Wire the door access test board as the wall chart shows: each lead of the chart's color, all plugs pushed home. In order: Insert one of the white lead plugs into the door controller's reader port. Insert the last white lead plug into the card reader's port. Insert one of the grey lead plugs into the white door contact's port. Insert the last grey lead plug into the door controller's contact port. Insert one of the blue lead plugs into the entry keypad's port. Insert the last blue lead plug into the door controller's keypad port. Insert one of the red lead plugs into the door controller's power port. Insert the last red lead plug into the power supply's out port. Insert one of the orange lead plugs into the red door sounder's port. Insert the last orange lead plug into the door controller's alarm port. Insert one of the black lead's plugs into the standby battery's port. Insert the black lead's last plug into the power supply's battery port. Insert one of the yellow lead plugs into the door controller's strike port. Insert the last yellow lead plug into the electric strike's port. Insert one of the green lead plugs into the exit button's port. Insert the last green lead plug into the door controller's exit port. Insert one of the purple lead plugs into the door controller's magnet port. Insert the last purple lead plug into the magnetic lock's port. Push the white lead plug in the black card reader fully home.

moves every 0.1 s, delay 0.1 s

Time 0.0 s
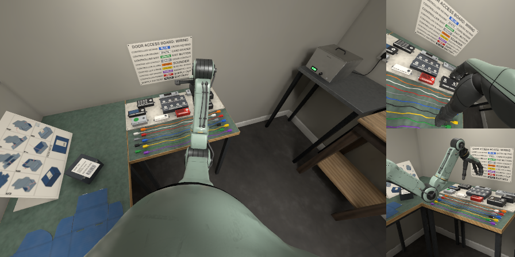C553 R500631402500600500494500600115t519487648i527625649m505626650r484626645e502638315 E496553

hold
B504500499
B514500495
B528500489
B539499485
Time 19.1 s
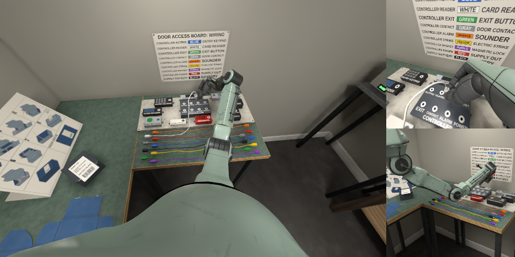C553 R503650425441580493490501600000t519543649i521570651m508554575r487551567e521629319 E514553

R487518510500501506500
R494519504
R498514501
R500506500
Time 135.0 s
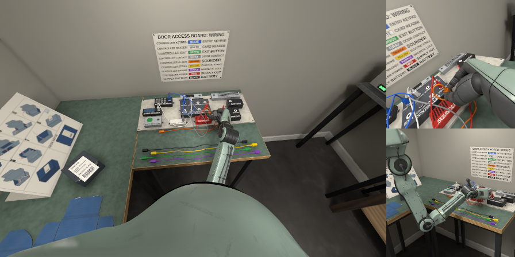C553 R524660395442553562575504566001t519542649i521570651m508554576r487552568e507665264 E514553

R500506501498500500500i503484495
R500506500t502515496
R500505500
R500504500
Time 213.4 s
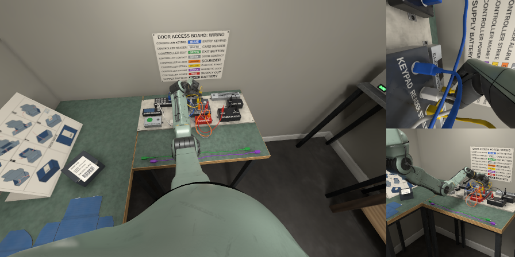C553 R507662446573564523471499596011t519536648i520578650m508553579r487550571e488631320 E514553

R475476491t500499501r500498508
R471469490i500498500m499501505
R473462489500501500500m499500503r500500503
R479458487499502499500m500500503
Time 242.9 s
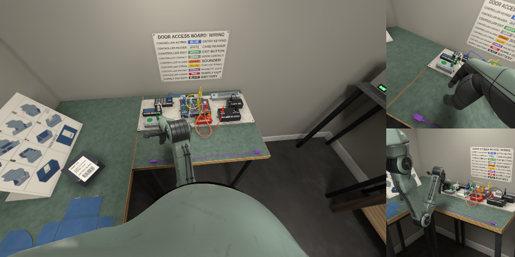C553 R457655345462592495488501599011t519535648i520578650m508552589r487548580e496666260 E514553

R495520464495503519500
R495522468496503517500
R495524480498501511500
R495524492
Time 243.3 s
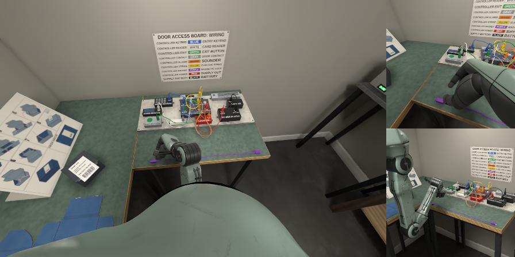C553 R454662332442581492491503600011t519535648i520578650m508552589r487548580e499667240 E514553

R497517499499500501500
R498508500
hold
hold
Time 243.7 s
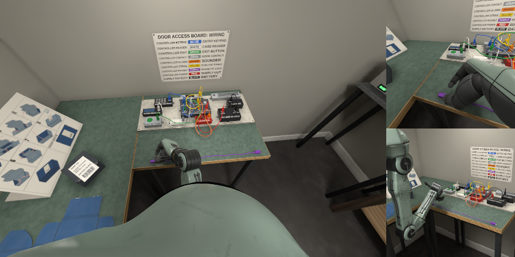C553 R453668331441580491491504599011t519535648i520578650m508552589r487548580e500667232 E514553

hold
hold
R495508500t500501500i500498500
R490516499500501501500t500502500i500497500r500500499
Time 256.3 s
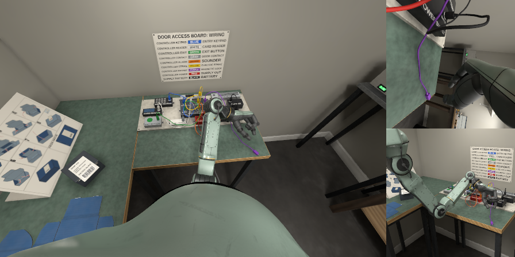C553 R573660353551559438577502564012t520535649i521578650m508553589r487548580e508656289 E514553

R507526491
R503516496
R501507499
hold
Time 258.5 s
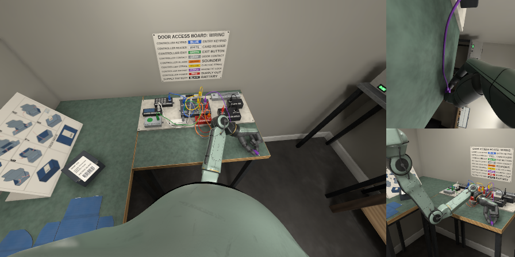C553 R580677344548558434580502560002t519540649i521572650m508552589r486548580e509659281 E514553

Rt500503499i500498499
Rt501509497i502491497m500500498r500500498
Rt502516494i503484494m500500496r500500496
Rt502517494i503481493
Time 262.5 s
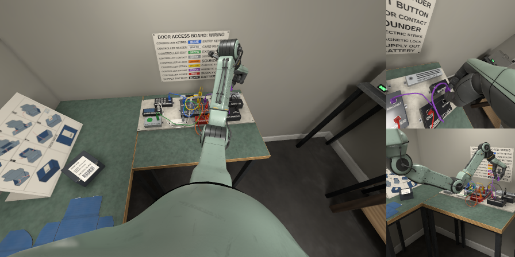C553 R547627421491600504577504564000t520543648i522570650m508554575r486551567e517619328 E514553

R481504544514500510500
R481509542514500510500
R483520538514500510500
R487531532514500510500
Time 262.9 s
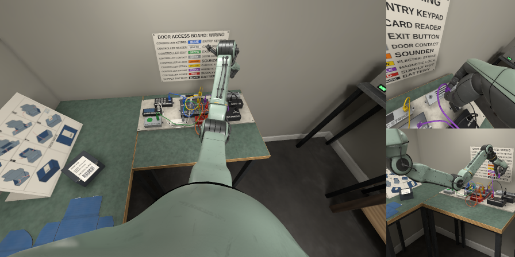C553 R539630441476595522576504565000t520543648i522570650m508554575r486551567e517616330 E514553

R492543520514500511500
R497550509514500510500
R501548502512501508500
R501541500509501506500
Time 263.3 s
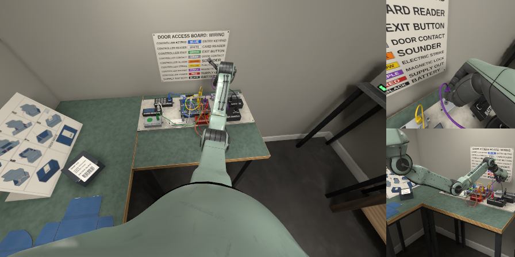C553 R536647447464586537575503566000t520543648i522570650m508554575r486551567e517624325 E514553

R500533500505500503500
R500525500
R501514499
R501507499t503511497i502488496
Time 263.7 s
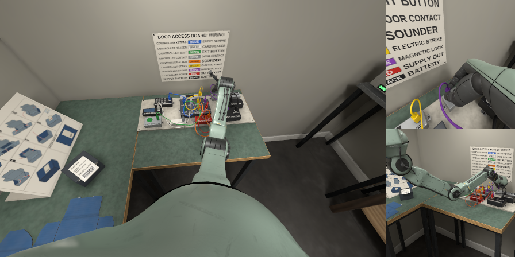C553 R535660448461582542575502566000t520543648i522570650m508554575r486551567e518631319 E514553

Rt503506498i501492497
hold
Rt502507498
Rt501508498i501493498
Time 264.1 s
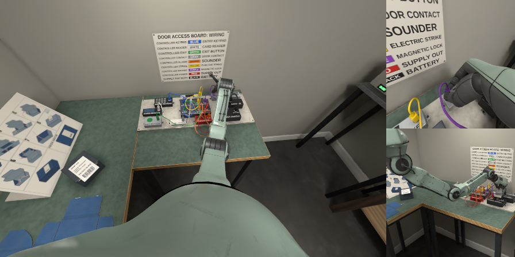C553 R536660448461582542575502566001t521541648i522570649m508554575r486551567e518631319 E514553

R500501499t501510498i501492498
R501502499501500501500t501513497i501489497
R501504498502500501500t502512496i502488496
R501505499502500501500t502513496i502487496
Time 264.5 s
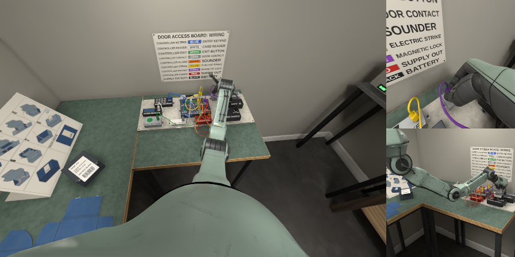C553 R536661448461581543575502566000t520543649i521570650m508554575r486551567e518631318 E514553

R500506500
R500505500
R499505500
R499505500t502515495i503484494
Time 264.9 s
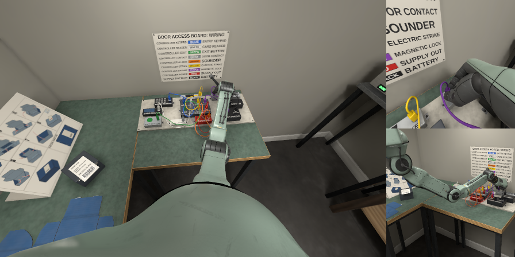C553 R536662448460580544575501566000t520543648i521570650m508554575r486551567e518633318 E514553

R499505500t502518494i503481493
R499505500t503521493i504478492
R499506500t502524491i504476490
R499507500t503527490i505474489
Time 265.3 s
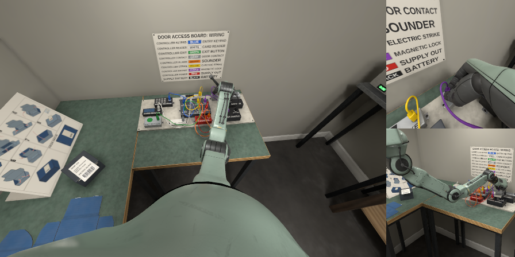C553 R536663448460580544575501566000t521543648i522569650m508554575r486551567e518633318 E514553

R499508500t503528489i505473488
R498510501
R498512501
R498513500
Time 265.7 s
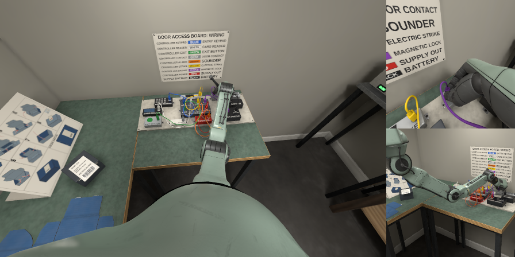C553 R536663448460580545575501566000t521543648i522569650m508554575r486551567e518633318 E514553

R498514501
R498514501
hold
hold
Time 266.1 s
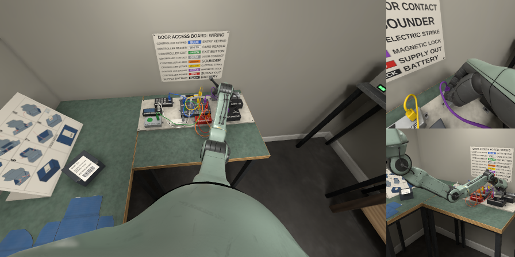C553 R536665448460580545575501566000t521543648i523569650m508554575r486551567e518633318 E514553

R499507501t502525490i504475489
R499504501t500511496i501488496
Rt501500500i501500500
Rt501500500i501501500
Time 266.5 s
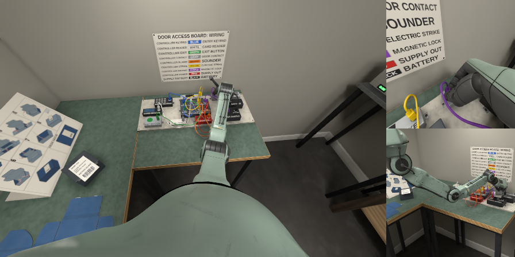C553 R536664448460580544575501566001t520541648i522569650m508554575r486551567e518633317 E514553

R499504500t501500500i501501500
Ri500501500
Rt500499500i500502500
R500499499t500495500i499506500m500500502r500499502
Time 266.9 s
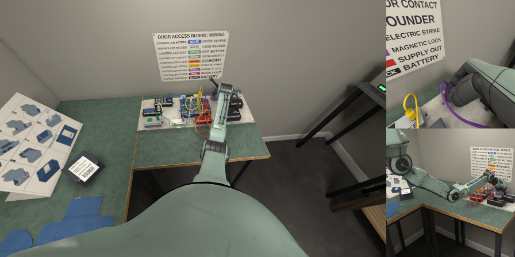C553 R536665448460581544575501566003t521540649i522572650m508554575r486551567e518633317 E514553

R504491495t499493500i499507500r500498506
R509482491t499495500i499504500m500500506r501497508
R513472487500498500500t499498500m500499510r500498508
R514464484500495500500i499500500m500499510r500499506
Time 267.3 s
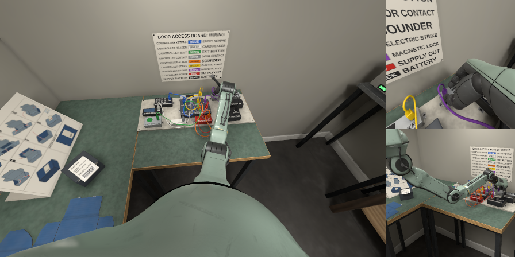C553 R538660445460581544575501566012t520534649i521578650m508553580r487549574e519634316 E514553

R514457483500491500500r500500504
R512455483500488500500
R513460474499487500500m500500502
R514470463499486500500r500500501
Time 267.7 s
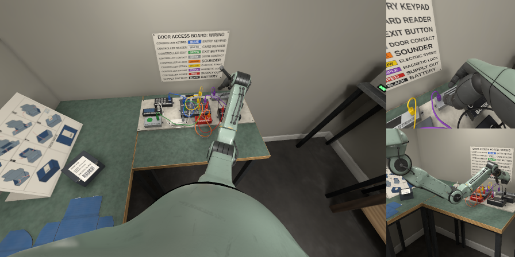C553 R544642436455581538565501576012t520534649i521578650m508552588r487548579e524633315 E514553

R516480457500486500500
R517487454500486500500
R517490453499486500500
R518492452499485500500
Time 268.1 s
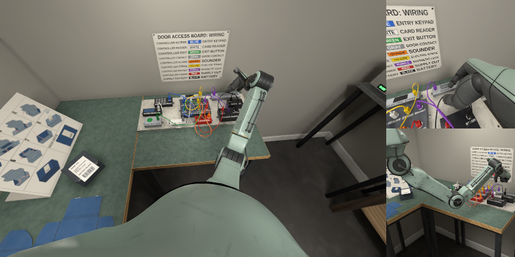C553 R550633417449581529549500587012t520534649i521578650m508552589r487548580e533635309 E514553

R518492452499485501500
R518493452499486501500
R517499452499486500500
R517505453499486500500
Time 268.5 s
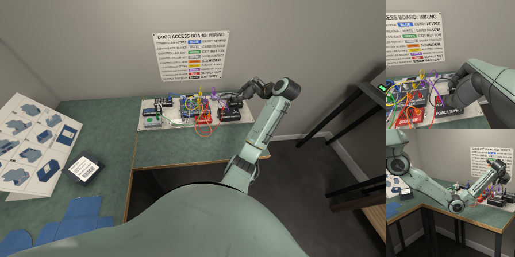C553 R557630395445582518531500595012t520534649i521578650m508552589r487548580e541638301 E514553

R516514455499486500500
R515523458499485500500
R514531462499485501500
R513535466499486501500
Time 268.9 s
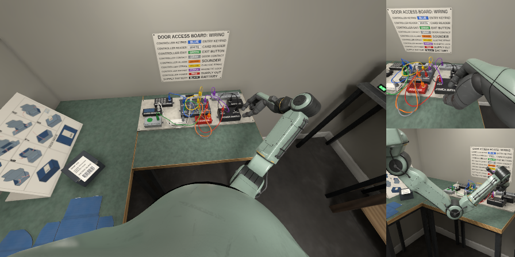C553 R564640373443582504507500600012t520534649i521578650m508552589r487548580e547642290 E514553

R511536468499487500500
R510533471500488500500
R509525475499493500500
R507516479
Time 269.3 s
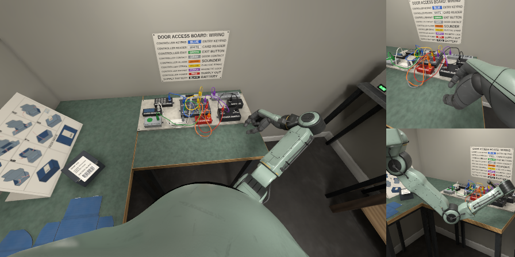C553 R569654360443582495491500600012t520534649i521578650m508552589r487548580e548645283 E514553

R504509487
R502504494
R501501499
hold
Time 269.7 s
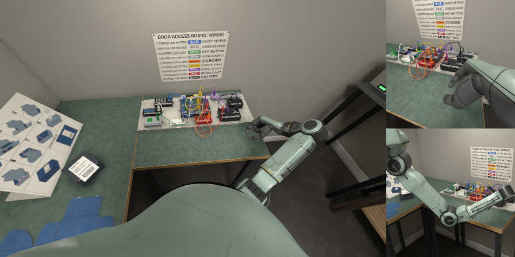C553 R570656356443582494491501600012t520534649i521578650m508552589r487548580e548647281 E514553

hold
hold
R482494507501499497500
R464488515501499494500
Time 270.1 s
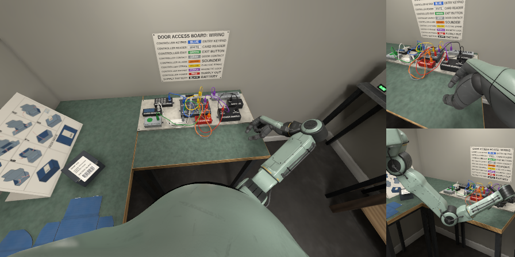C553 R567655358444583495491500600012t520534649i521578650m508552589r487548580e546647282 E514553

R455485519501500490500
R453485520502500488500
R452484520503499487500
R453485519502499487500
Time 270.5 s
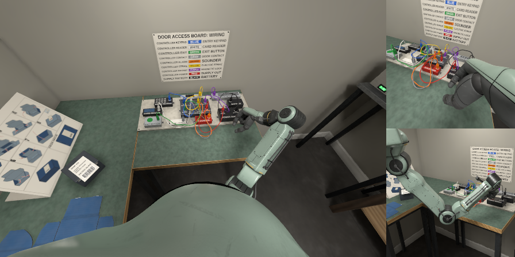C553 R548649366460592496490500600012t520534649i521578650m508552589r487548580e535651286 E514553

R453485519502499487500
R452485519502499487500
R451486519502499487500
R451487520503499487500
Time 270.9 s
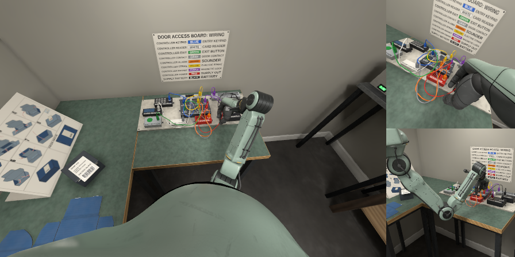C553 R527643375480598498489499599012t520534649i521578650m508552589r487548580e523651293 E514553

R451489520503499486500
R451491519502499486500
R450494519502499487500
R449496519503499487500
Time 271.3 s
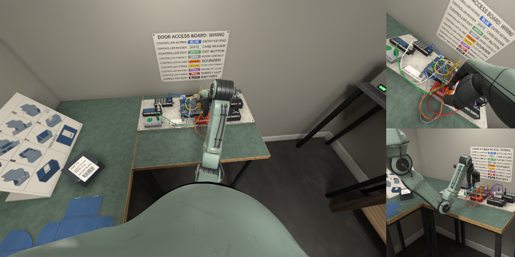C553 R509639383498600501488499599012t520534649i521578650m508552589r487548580e511649299 E514553

R450498519503499486500
R450499519503499486500
R449499518502499486500
R449499518502499486500
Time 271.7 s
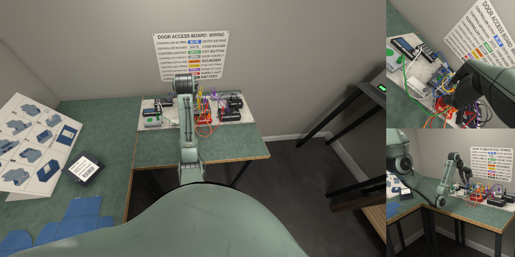C553 R488639392520598504486499599012t520534649i521578650m508552589r487548580e494647304 E514553

R450499519503498486500
R450499519503498487500
R450500519503499487500
R450500519503499486500
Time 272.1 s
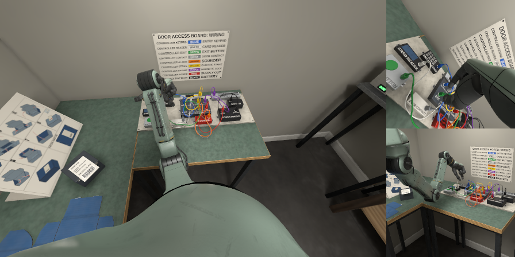C553 R464638402542590508484499599012t520534649i521578650m508552589r487548580e473640308 E514553

R450501519503499486500
R451504518503499487500
R456510517503498488500
R462516515503498489500
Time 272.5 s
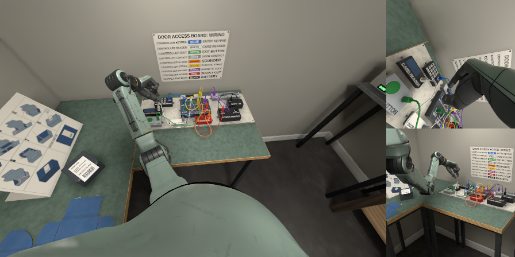C553 R445638409558581510483500599012t520534649i521578650m508552589r487548580e461632309 E514553

R474527512502499489500
R487539508502499489500
R498542505502499492500
R505535503
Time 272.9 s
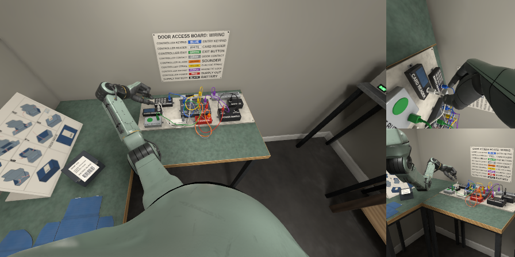C553 R436653414572568513482500598012t520534649i521578650m508552589r487548580e452627309 E514553

R509525502
R509517501
R507511501
R506510502
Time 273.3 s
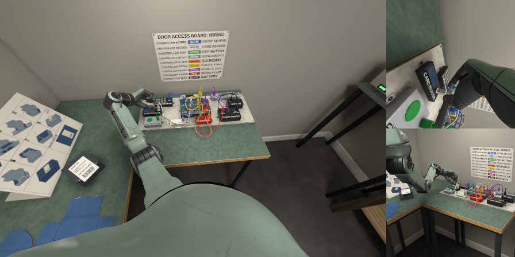C553 R439661414572568514482500598012t520534649i521578650m508552589r487548580e455631307 E514553

R507510502
R506509501
R504506500
R502503500
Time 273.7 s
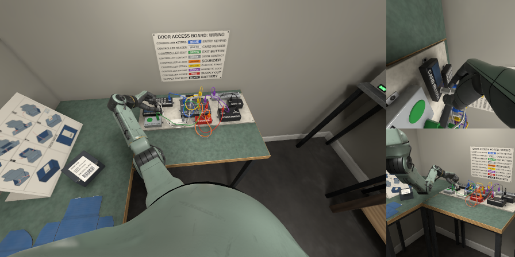C553 R441665415572568514482500598012t520534649i521578650m508552589r487548580e456632307 E514553

hold
R501500500
hold
hold
Ri500499500
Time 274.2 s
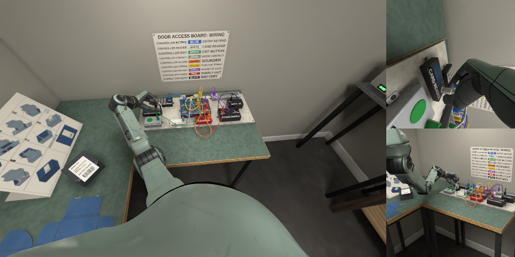C553 R442665415572568514482500598012t520534649i521578650m508552589r487548580e456632307 E514553

Rt499504500i500496500
R500499501t500505500i501495500
R501499502t500505500i501494500
Rt500505500i501495500
Rt500504500i501495500
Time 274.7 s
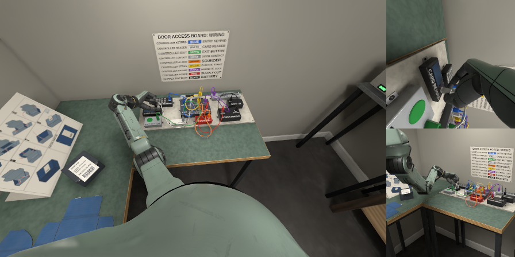C553 R442665416572568514482500598004t520539649i521572650m508552589r487548580e457632307 E514553

R500499500t500499500i501495500
Rt500505498i500494498
Rt501517495i502484494m500500497r500500497
Rt502528490i504476489m500500496r500500496
